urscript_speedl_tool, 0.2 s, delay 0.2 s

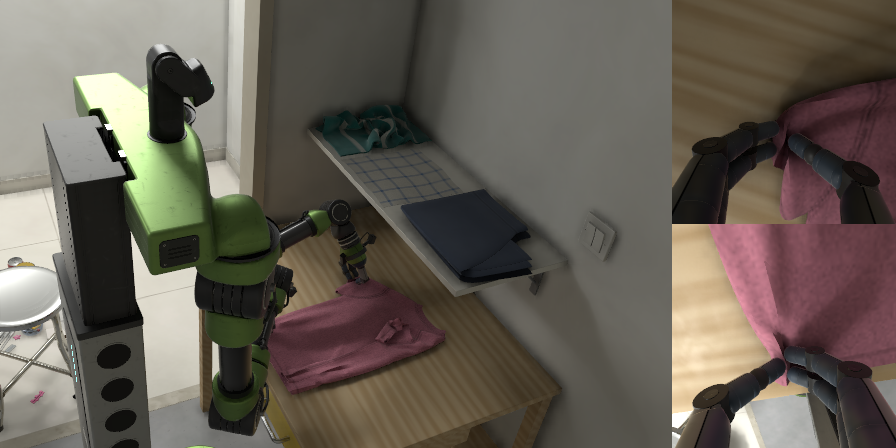R -60 1337 1388, 0 100 0, 36 0 -93, 0, tips 0 -7 141, 12 9 144, -12 10 144. L 196 1336 1618, 18 96 21, 61 6 -79, 9, tips 0 13 143, 12 -13 145, -12 -14 145. Base. Camera 2104, 6 58 81, 99 -10 0

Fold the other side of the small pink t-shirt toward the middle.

speedl(in_tool([0.000, 0.000, 0.000, 0.00, 0.00, 0.00]), a=5) # right
rq_move(254) # right
set_thumb([0.000, 0.040, -0.022]) # right
set_index([0.000, -0.037, -0.014]) # right
set_middle([0.000, -0.035, -0.014]) # right
speedl(in_tool([-0.001, 0.001, 0.001, 0.00, 0.00, 0.00]), a=5) # left
rq_move(255) # left
set_thumb([0.000, -0.007, -0.001]) # left
set_index([0.000, 0.012, -0.003]) # left
set_middle([0.000, 0.011, -0.003]) # left
set_base([0.000, 0.000, 0.00])
